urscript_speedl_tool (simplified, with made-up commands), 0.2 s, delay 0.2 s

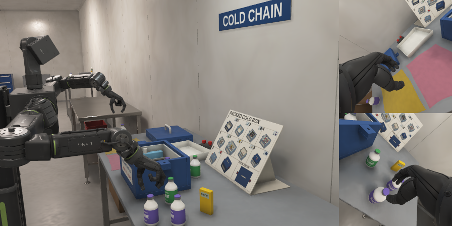R -80 428 997, 0 100 0, 94 0 35, 38, tips 13 14 104, 20 64 105, 5 65 105, -8 34 55, -18 32 50. L -299 304 1750, 0 100 0, -94 0 -34, 34, tips 12 -16 104, 20 -62 105, 5 -63 105, -8 -34 55, -18 -33 50. Base. Camera 563, -1 18 98, 100 4 0

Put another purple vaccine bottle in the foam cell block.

right: speedl(in_tool([0.005, 0.001, 0.033, 0.00, 0.00, 0.04]), a=5)
right: rq_move(135)
right: set_thumb([0.000, 0.000, 0.000])
right: set_index([0.000, 0.000, 0.000])
right: set_middle([0.000, 0.000, 0.000])
right: set_ring([0.000, 0.000, 0.000])
right: set_little([0.000, 0.000, 0.000])
left: speedl(in_tool([0.000, 0.000, 0.000, 0.00, 0.00, 0.00]), a=5)
left: rq_move(148)
left: set_thumb([0.000, 0.000, 0.000])
left: set_index([0.000, 0.000, 0.000])
left: set_middle([0.000, 0.000, 0.000])
left: set_ring([0.000, 0.000, 0.000])
left: set_little([0.000, 0.000, 0.000])
set_base([0.000, 0.000, 0.00])
